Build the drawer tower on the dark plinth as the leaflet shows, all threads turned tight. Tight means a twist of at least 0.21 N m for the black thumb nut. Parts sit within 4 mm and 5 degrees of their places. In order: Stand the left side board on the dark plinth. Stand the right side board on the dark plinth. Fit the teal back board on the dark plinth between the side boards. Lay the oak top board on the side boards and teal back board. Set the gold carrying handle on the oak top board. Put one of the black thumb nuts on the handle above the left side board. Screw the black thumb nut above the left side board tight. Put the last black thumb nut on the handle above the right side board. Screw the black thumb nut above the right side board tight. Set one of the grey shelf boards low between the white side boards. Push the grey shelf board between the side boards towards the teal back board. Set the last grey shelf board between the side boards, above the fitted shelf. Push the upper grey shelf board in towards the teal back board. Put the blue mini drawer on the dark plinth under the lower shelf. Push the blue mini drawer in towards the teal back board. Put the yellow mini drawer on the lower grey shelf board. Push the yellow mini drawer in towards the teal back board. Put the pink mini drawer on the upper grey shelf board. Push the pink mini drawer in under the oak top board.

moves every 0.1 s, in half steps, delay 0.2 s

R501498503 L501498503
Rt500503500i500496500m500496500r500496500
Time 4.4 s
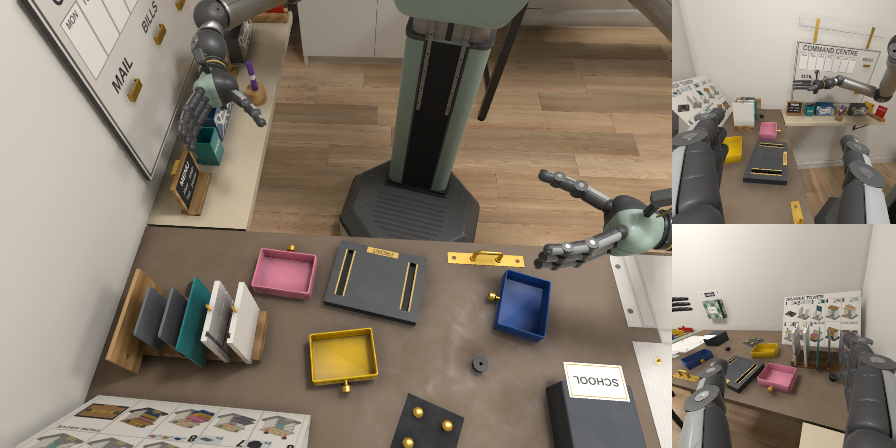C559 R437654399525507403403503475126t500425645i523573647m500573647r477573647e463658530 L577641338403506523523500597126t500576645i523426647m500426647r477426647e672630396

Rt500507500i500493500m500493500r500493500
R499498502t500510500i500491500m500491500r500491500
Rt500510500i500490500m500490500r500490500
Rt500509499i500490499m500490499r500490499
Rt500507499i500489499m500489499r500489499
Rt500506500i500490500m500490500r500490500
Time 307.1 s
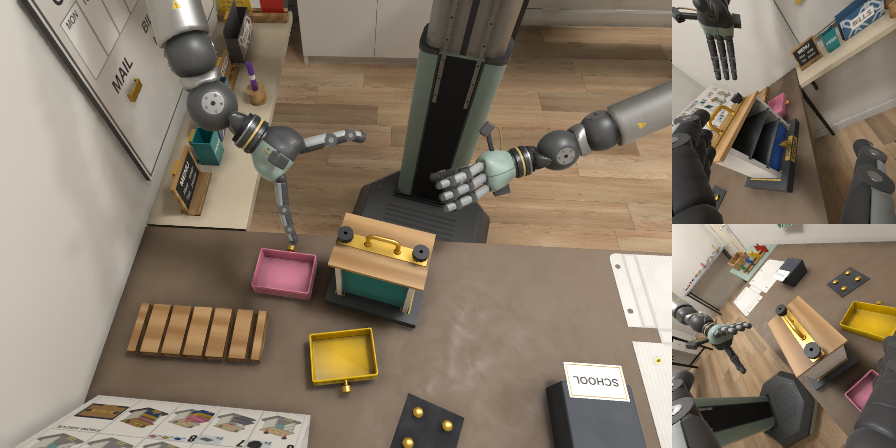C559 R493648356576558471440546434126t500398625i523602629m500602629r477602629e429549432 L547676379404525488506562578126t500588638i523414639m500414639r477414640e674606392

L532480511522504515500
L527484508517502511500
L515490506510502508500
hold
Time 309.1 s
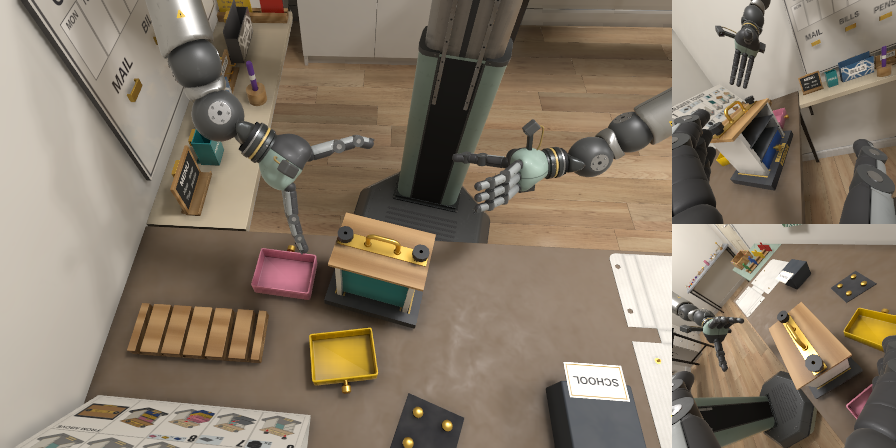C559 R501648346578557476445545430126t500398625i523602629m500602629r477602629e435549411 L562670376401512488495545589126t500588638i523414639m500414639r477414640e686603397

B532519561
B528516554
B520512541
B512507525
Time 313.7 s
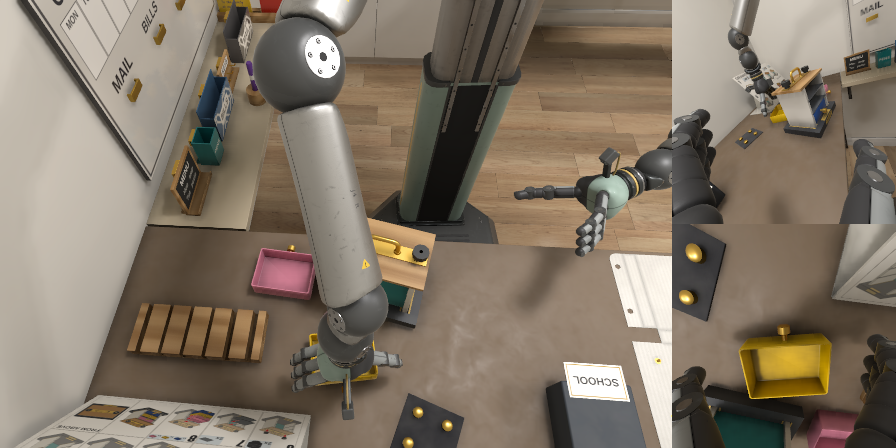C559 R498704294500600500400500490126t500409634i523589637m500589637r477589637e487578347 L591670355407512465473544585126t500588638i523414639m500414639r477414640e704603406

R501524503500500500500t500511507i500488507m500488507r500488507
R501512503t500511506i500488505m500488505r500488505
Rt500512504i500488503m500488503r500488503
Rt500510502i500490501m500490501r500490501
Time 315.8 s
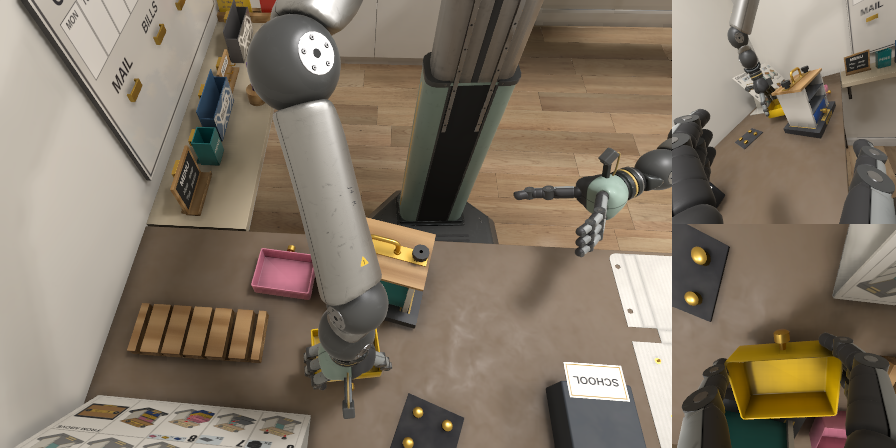C559 R500696293500600500400500491122t500428646i523548649m500568646r477568646e484570346 L591670355407511465473544585126t500588638i523414639m500414639r477414640e704603406

R557410492502504501500
R560410500500516500500
R561414509500528500500t500524506
R557422520500536500500
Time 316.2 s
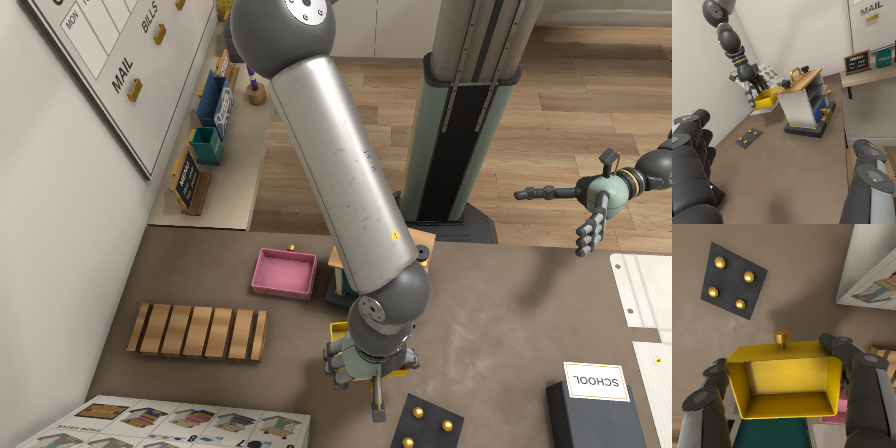C559 R512676290500600500400500493122t500427646i523548649m500568646r477568646e485558344 L591670355407511465473544586126t500588638i523414639m500414639r477414640e704603406

R552430527498538499500
R547440534498538499500
R541450538498538499500
R537458543498538499500t500523506m500477504
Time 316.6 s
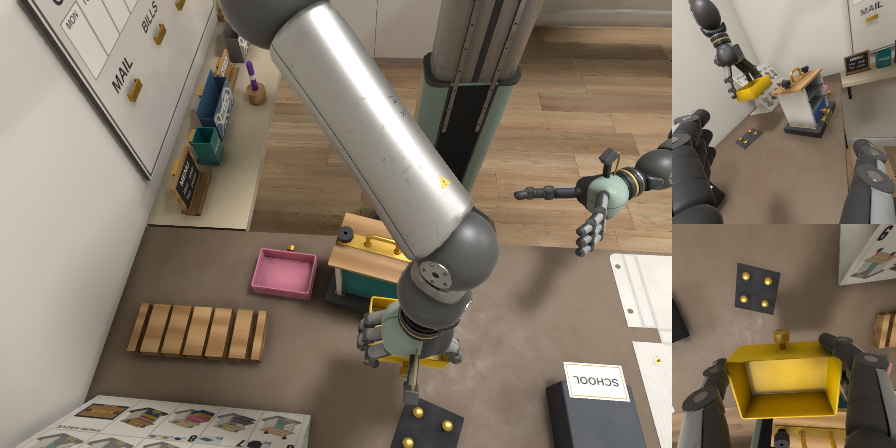C559 R524660294500600498402500520122t500427646i523548649m500568646r477568646e483551345 L591670355407511465473544586126t500588638i523414639m500414639r477414640e704603406

R532464545498536499500
R528470548498536499500
R526476553498538499500
R523482556498538499500
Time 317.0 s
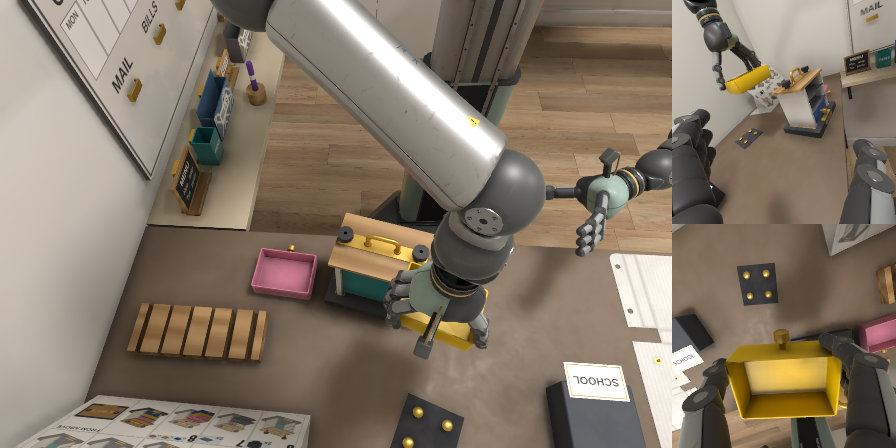C559 R532651303499600496412501547122t500427646i523548649m500567646r477568646e480548347 L591670355407511465473544586126t500588638i523414639m500414639r477414640e704603406

R520484557498538499500
R518488559499538497500e497492503
R515492560499536497500e499476502
R513496561498538499500e497486501
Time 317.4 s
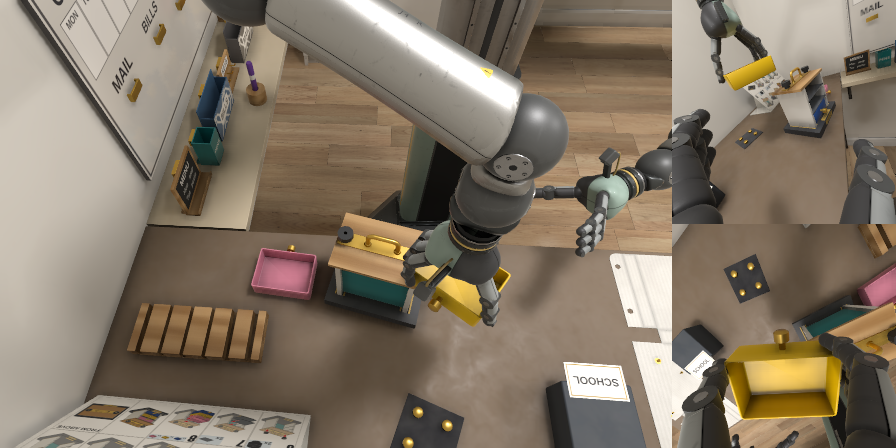C559 R537647315498600495429502570123t500427646i523548649m500567646r477567646e477547348 L591670355407511465473544586126t500588638i523414639m500414639r477414640e704603406

R512498563498538499500t500522505m500477503r500476503e500502500
R509502564499538497500e495510502
R507504563499536497500e500498500
R505508564497538497500e510488497
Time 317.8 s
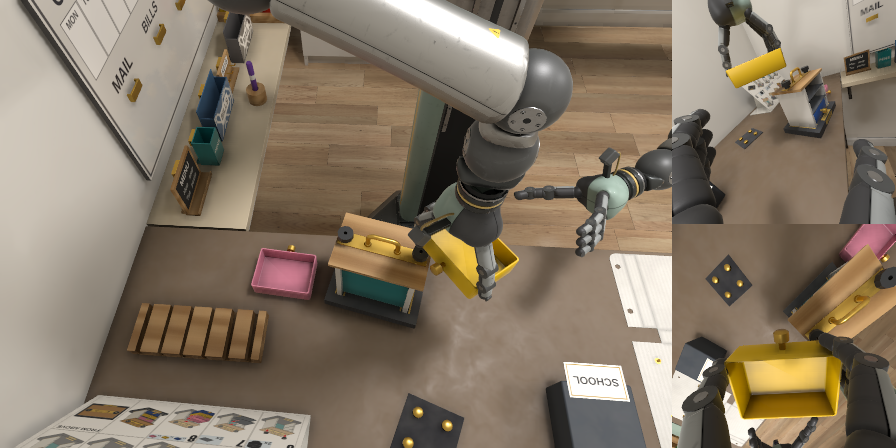C559 R540647328498600494451504587123t500426646i523548649m500567646r477567646e477546348 L592670355407511465473544585126t500588638i523414639m500414639r477414640e704603406

R505510564497538497500
R502512565499536497500
R503514563499536497500
R501518563499538497500
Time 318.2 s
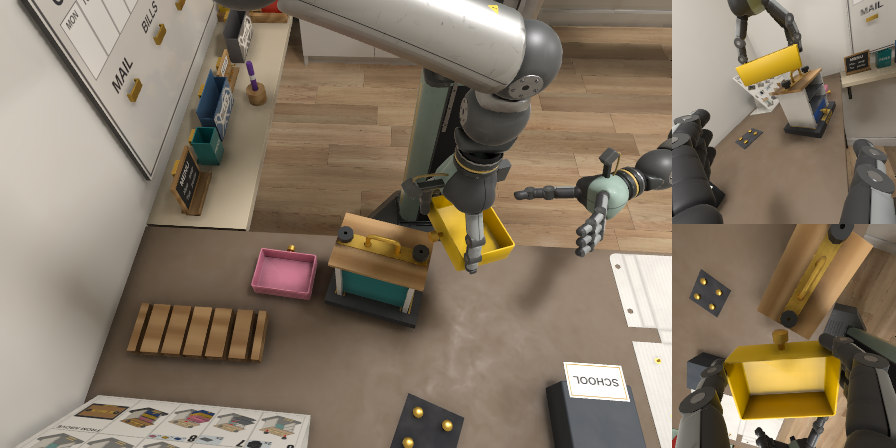C559 R542649340498600492475507597122t500426645i523548649m500566646r477566646e478545348 L591670355407511465473544585126t500588638i523414639m500414639r477414640e704603406

R498520564497538497500
R497522563496538499500
R497524563496538499500e524524488
R498524559497536497500e534504485
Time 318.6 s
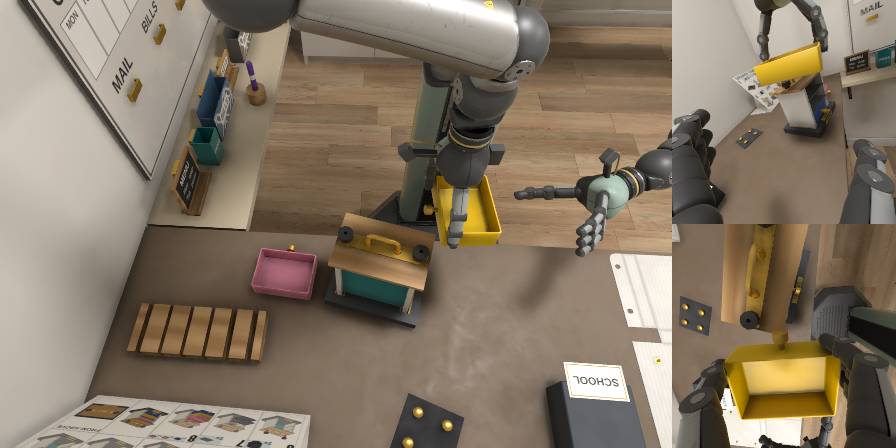C559 R542653355498600491506509599122t500426645i523548649m500566646r477566646e480552346 L591670355407511465473544586126t500588638i523414639m500414639r477414640e704603406

R496526559497536497500e534508483
R493526555497538497500e530526490
R493528555497538497500e527540491
R491530555498536495500e526544495
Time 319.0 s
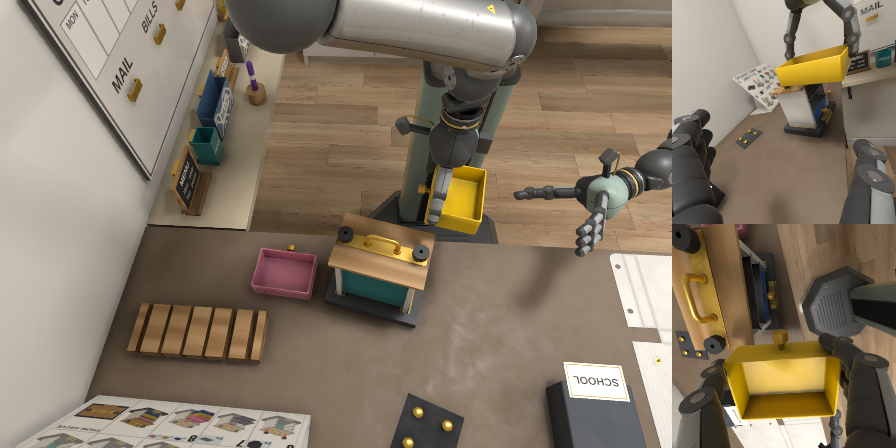C559 R541659368497599490534511593122t500426645i523548649m500566646r477566646e488556343 L592670355407511465473544586126t500588638i523414639m500414639r477414640e704603406

R490530552496536494500t500522506e527546498 Le500500500
R492532548495538496500
R492534546497538497500
R489536543497538497500
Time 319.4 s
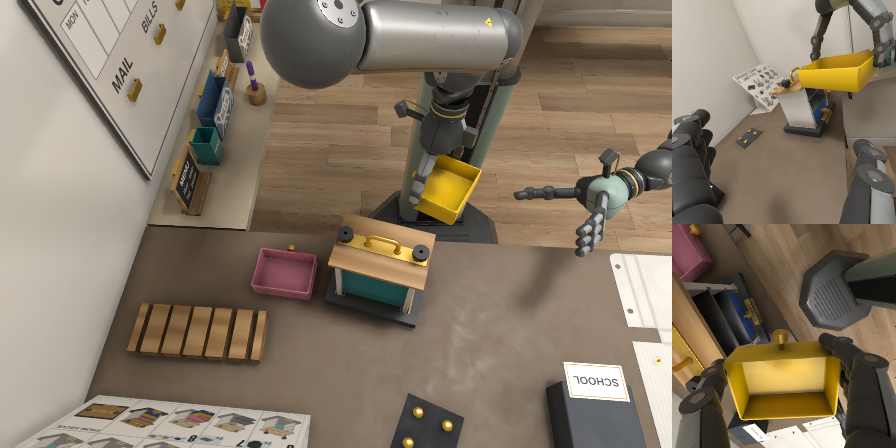C559 R540666379497599488559512580122t500426645i523548649m500566646r477566646e494566342 L591670355407511465473544586126t500588638i523414639m500414639r477414640e704603406

R489534539496536494500
R490534537496536494500
R488536536496538494500
R488534530495538496500
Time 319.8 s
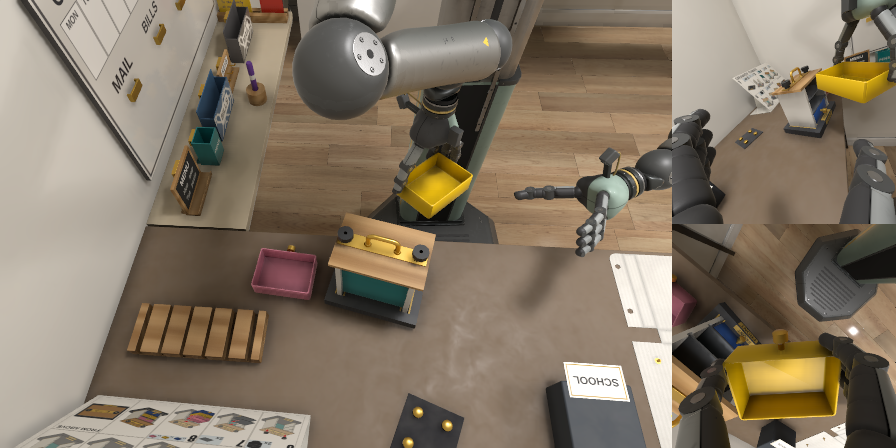C559 R538674387497599487580511560122t500426645i523548649m500566646r477566646e498578344 L592670355407511465473544586126t500588638i523414639m500414639r477414640e704603406

R488534525495536496500
R488534519496536494500t500521506m500477503
R488534515496536494500
R486532507496536494500e454526529
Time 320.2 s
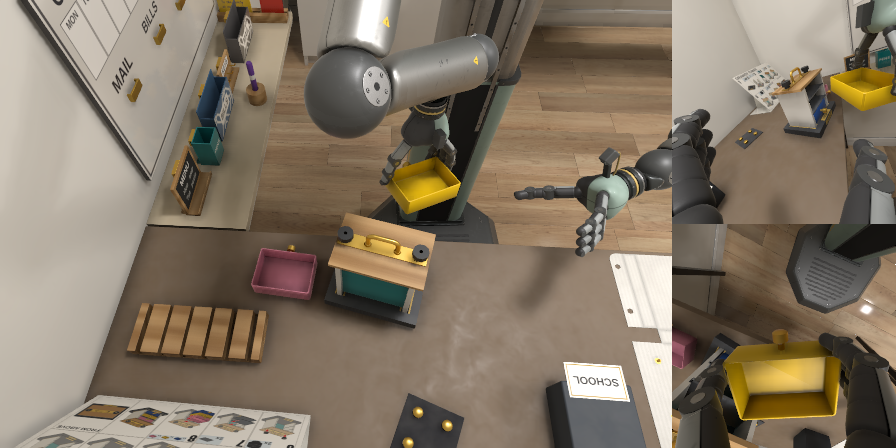C559 R536681393496599485592510538122t500426645i523548649m500566646r477566646e499586347 L592670355407511465473544586126t500588638i523414639m500414639r477414640e704603406

R486528503496534494500
R490516503497522497500
hold
hold
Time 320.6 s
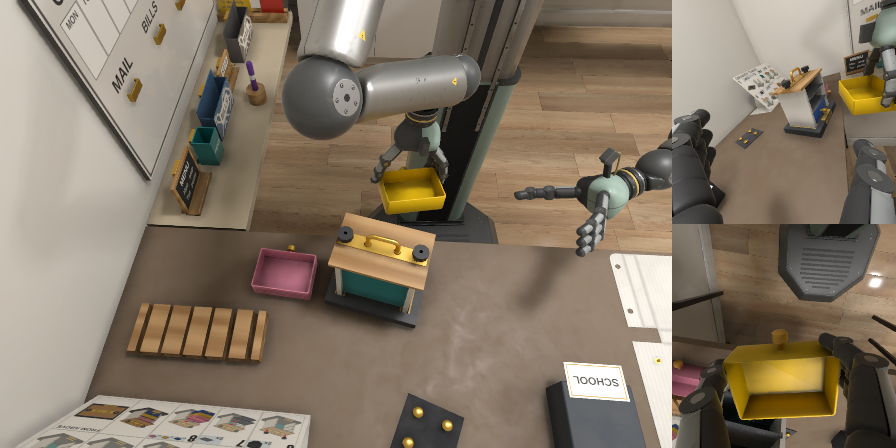C559 R533689394495598483599506509123t500425645i523548649m500566646r477566646e490593353 L591670355407512465473544585126t500588638i523414639m500414639r477414640e704603406

hold
R495510496497514497500e454508525
R488522487496530494500e413514552
R480524479497538492500e402506563
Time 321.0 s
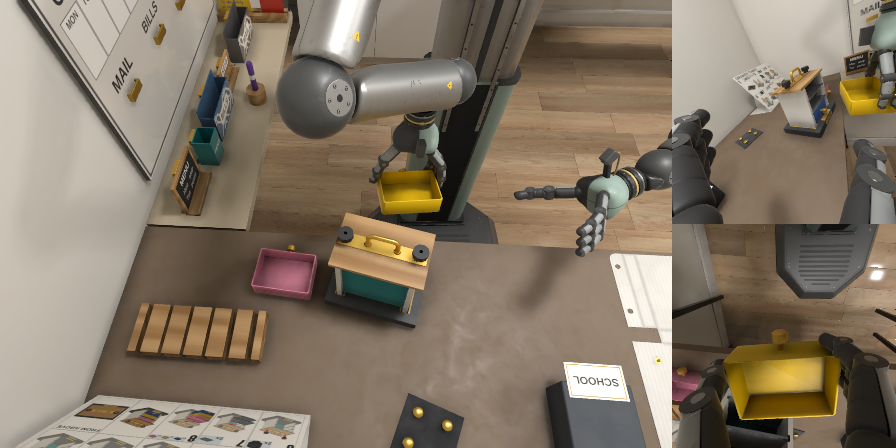C559 R533690394495598483600506506123t500425645i523548649m500566646r477566646e486594355 L592670355407511465473544586126t500588638i523414639m500414639r477414640e704603406

R481516471497536492500t500520506r500477503e415498557
R482508463496532494500e440486539
R486502460496526494500
R488498461495522496500
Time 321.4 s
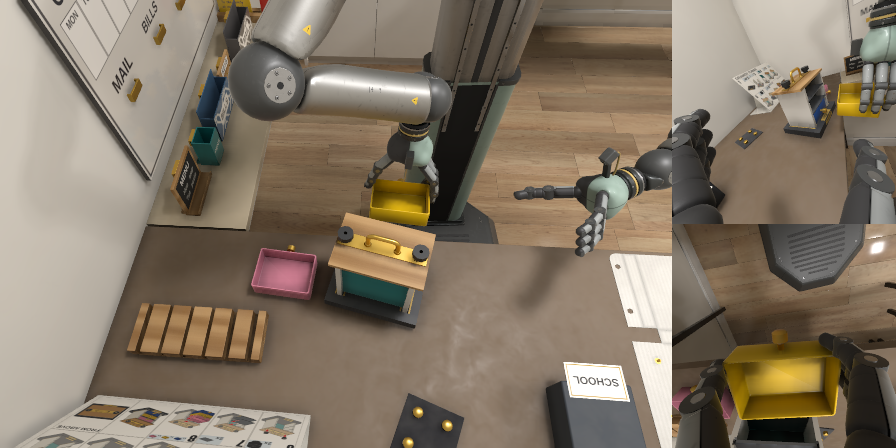C559 R529694388495598482598501479123t500425645i523548649m500566646r477566646e469594366 L591670355407512465473544585126t500588638i523414639m500414639r477414640e704603406

R490494466497516497500
R494494483499508497500
hold
hold
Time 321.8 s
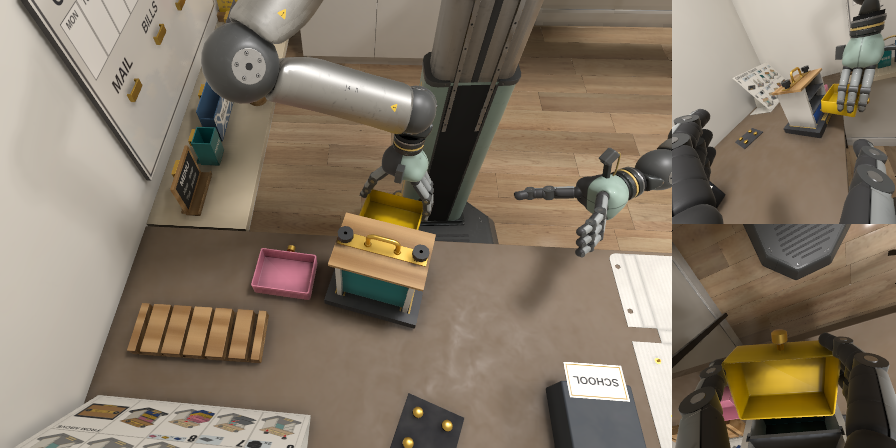C559 R527694380495598480594498466123t500424645i523548649m500565646r477565646e464590368 L591670355407511465473544586126t500588638i523414639m500414639r477414640e704603406

hold
hold
hold
hold
hold
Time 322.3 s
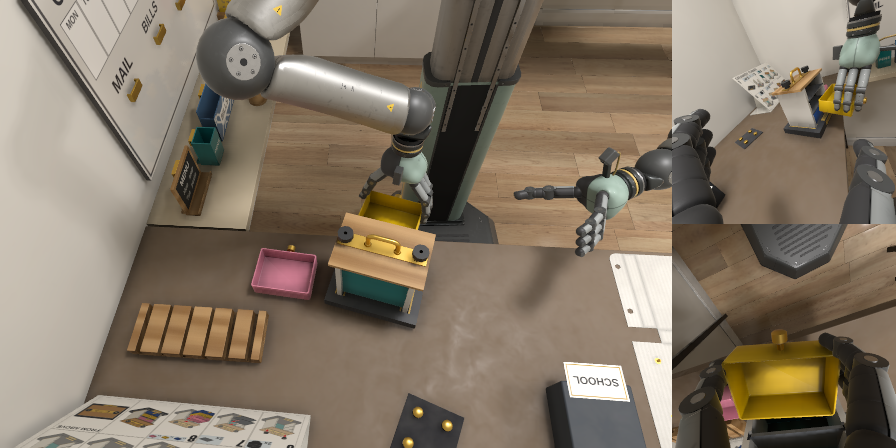C559 R526694380495598480594498465123t500424645i523548649m500565646r477565646e464590368 L591670355407511465473544586126t500588638i523414639m500414639r477414640e704603406

hold
R497500501
hold
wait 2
R504498491499502502500
